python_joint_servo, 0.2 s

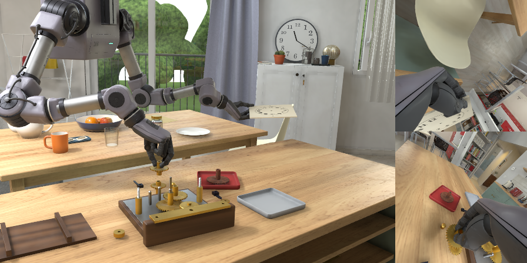R joints -12 38 121 34 -63 9, 433 -369 940, 4 4 -100, 98 19 4, 6, tips 15 35 124, 21 56 126, 5 56 125, -12 43 56, -28 40 51. L joints 11 10 96 155 50 38, 626 349 998, 86 46 22, -19 -11 97, 0, tips 15 -40 124, 21 -52 125, 5 -53 125, -11 -54 121, -30 -54 108. Torso joints 536. Base. Camera 797 -1425 1301, -22 95 -23, 97 24 2
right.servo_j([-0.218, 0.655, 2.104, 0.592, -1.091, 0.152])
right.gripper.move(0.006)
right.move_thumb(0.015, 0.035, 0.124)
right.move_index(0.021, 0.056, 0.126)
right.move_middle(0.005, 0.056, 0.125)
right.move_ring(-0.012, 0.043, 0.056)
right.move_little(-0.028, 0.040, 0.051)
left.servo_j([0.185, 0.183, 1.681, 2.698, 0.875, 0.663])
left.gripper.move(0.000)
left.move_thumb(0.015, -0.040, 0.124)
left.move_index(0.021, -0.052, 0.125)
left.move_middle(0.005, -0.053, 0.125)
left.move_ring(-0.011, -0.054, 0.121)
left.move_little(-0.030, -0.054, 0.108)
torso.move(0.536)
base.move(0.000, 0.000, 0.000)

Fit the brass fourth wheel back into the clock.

right.servo_j([-0.186, 0.642, 2.083, 0.407, -1.156, 0.429])
right.gripper.move(0.000)
right.move_thumb(0.018, 0.050, 0.119)
right.move_index(0.020, 0.047, 0.123)
right.move_middle(0.005, 0.050, 0.122)
right.move_ring(-0.012, 0.042, 0.056)
right.move_little(-0.027, 0.039, 0.051)
left.servo_j([0.186, 0.183, 1.680, 2.698, 0.871, 0.669])
left.move_thumb(0.026, -0.089, 0.088)
left.move_index(0.018, -0.023, 0.108)
left.move_middle(0.005, -0.040, 0.118)
left.move_ring(-0.011, -0.048, 0.119)
left.move_little(-0.031, -0.052, 0.107)
